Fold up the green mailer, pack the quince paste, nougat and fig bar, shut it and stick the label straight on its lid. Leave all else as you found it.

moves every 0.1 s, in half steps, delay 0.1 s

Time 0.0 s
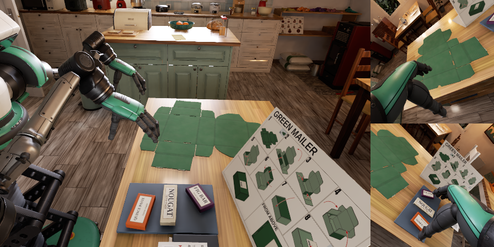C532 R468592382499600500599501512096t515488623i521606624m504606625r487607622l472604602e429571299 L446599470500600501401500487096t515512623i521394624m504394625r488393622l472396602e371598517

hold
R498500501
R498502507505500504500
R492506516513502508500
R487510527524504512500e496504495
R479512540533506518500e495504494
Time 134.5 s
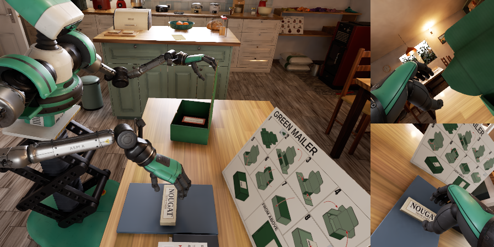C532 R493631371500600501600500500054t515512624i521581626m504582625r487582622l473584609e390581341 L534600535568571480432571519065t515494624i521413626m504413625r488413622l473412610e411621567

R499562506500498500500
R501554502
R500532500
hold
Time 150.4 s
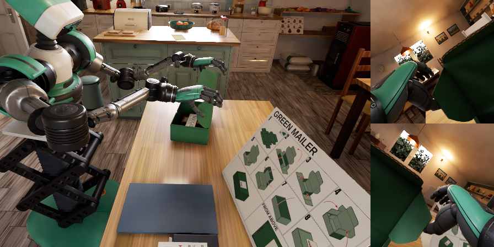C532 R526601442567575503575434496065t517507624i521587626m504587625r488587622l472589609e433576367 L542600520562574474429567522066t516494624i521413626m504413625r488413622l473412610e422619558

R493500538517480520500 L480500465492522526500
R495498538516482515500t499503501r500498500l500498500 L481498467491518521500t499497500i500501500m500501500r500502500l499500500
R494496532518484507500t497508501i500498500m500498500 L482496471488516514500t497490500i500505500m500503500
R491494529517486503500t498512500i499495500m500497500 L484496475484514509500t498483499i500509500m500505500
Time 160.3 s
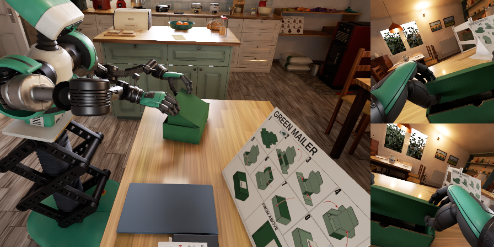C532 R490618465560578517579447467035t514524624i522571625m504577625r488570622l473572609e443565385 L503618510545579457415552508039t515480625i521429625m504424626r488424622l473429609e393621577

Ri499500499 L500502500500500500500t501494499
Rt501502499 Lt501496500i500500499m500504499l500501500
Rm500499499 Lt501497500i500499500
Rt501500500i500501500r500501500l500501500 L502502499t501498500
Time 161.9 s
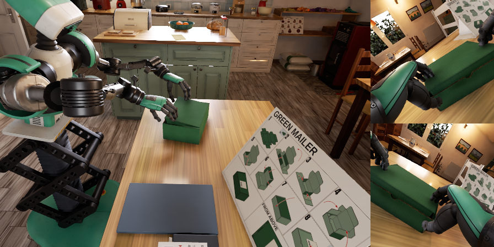C532 R484627465535593511594466490057t515511624i521583626m504584625r487583622l473585609e441563382 L498627513526593475412534534059t515489625i521418626m504412625r487417622l472416609e397611583

R498520501484500505500m500498500 L497522500518500497500m500505500
R498514501491500504500 L500516500512500499500m500505500
R500510500495500504500 L500510500
R500508500 L498510501503498500500m500505500
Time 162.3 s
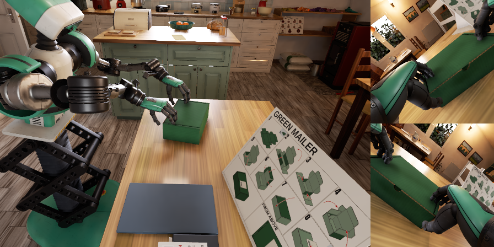C532 R484630465532595503595468494057t515511624i521583626m504582625r487583622l473585609e443563385 L497630514528594483413533537058t516489625i521417626m504415625r488416622l472415609e398612582

R500508500498502501500 L500510500t500497500i500502500m501500500
R500504500 L500508500t500492500i500505500m500501500
R496474501e496482498 L496478501t500487499i500507500m500502500
R488432504e489460491 L490436503t499502500i500499500m500504500
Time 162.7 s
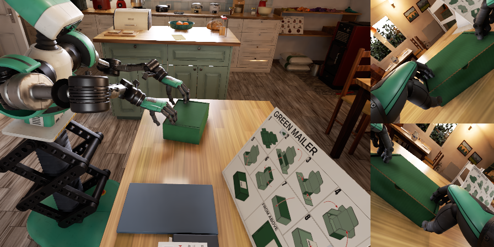C532 R483629465532595502595468493057t515511624i521583626m504582625r487583622l473585609e443562385 L497629514528595484413532537049t516482625i521421626m504415625r487416622l472415609e397612582

R488426504e487460489 L490428503m500503500
R491460501 L490458500
Lt500504500
hold
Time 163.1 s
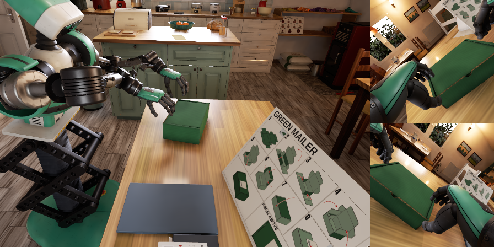C532 R481620465532595502595468493056t515511624i521583626m504582625r487583622l473585609e441557384 L495620514528595484413532537054t515488625i521418626m504418625r487417622l472415609e399609584

hold
hold
hold
L500498500
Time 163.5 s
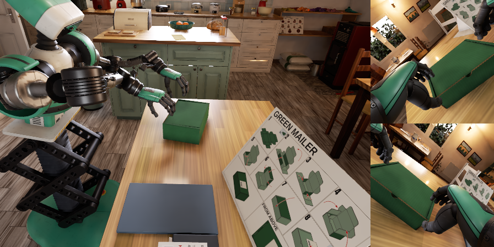C532 R482620465532595502595468493056t515511624i521583626m504582625r487583622l473585609e441557384 L495620514528595484413532537055t515488625i521418626m504418625r487417622l472415609e399609584

hold
hold
hold
B500499499
B497493496
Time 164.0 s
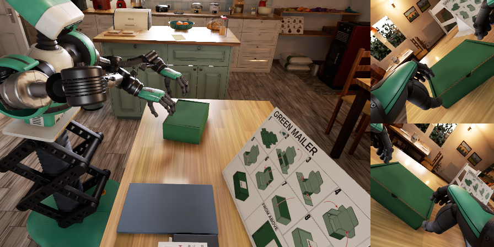C532 R482620465532595502595468493056t515511624i521583626m504582625r487583622l473585609e441557384 L496620514528595484413532537055t515488625i521418626m504418625r487417622l472415609e399609583

B492483491
B486471484
B482462479
L496494491503500500500 B479456475
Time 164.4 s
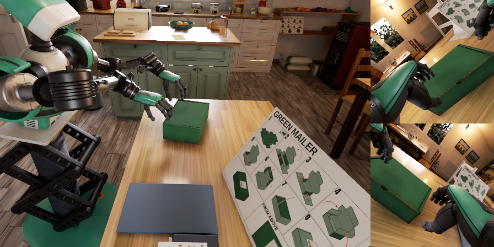C532 R477620451532595500594468489056t515511624i521583626m504582625r487583622l473585609e433557371 L493620499527595482414532540055t515488625i521418626m504418625r487417622l472415609e399609572

B477452473
B477451472
B478453474
B480458476
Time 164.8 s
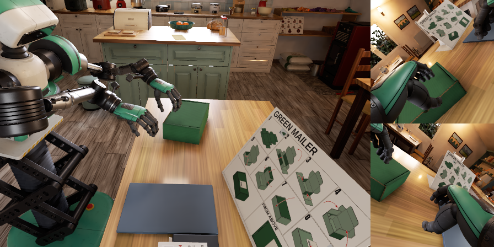C532 R465620421532595498593468482056t515511624i521583626m504582625r487583622l473585609e416557346 L485620468525595481417531547055t515488625i521418626m504418625r487417622l472415609e398609548

B483465479
B487473484
B492484491
hold
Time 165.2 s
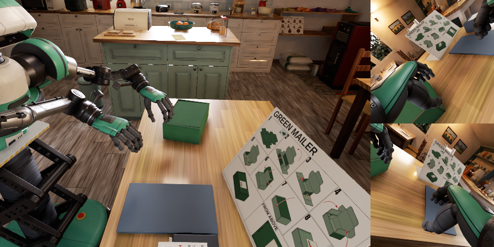C532 R457620404532595497592468477056t515511624i521583626m504582625r487583622l473585609e404557331 L479620450525595481420531551055t515488625i521418626m504418625r487417622l472415609e396609535

hold
hold
hold
hold
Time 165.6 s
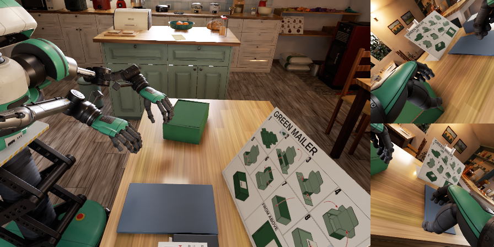C532 R458620406532595497592468478056t515511624i521583626m504582625r487583622l473585609e404557332 L479620451524595480420531551055t515488625i521418626m504418625r487417622l472415609e396609535

R500468470t500502500i500499500m500499500r500498500l500498500
R504444445499498496500t500507500i500493500m500493500r500493500l500492500
R513450416498496487500t500512500i500488500m500488500r500488500l500487500e432488423
R517478401496494478500t500512500i500488500m500488500r500488500l500488500e424506417
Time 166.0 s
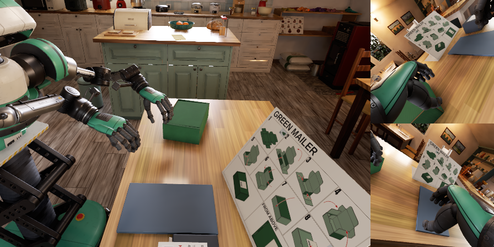C532 R459612395536593496591464479045t515517624i521577626m504576625r487577622l473578609e396555322 L479620451524595480420531551055t515488625i521418626m504418625r487417622l472415609e396609535

R522494390496494471500t500511500i500494500m500494500r500493500l500495500e414524416 Le502502499
R522500387495492469500t500503500i500494500m500495500r500495500l500495500e406540422
R523502389495492469500t500503500r500497500l500497500e402542430
R522506390496492471500t500502499i500496499m500499500e402548443
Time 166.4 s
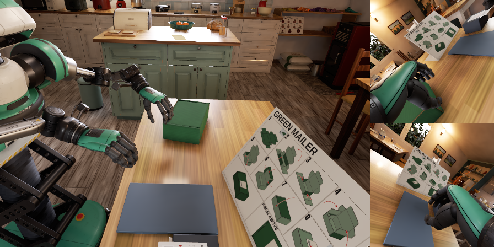C532 R464612373554584496583446485027t515525624i521567626m504567625r487568622l473570609e378562306 L479620451524595480420531551055t515488625i521418626m504418625r487417622l472415609e396609535

R524506391496492471500t501512497i500493498m500497499e401550453 Le498496501
R523506389496492471500t500501500i500499500m500499500e401556463
R522510387495494469500t500506499i500497500m500498500
R523516389495494469500t499495502i500503501m500501501
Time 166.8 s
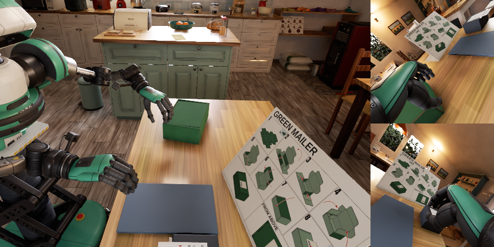C532 R470613350571571497570430491019t515531623i521564625m504566625r487567622l473569609e358572298 L479620451525595480420531551055t515488625i521418626m504418625r487417622l472415609e396609535

R527516391495492469500
R527520391493492470500
R528532396493492470500t500498500
R529546407494492472500
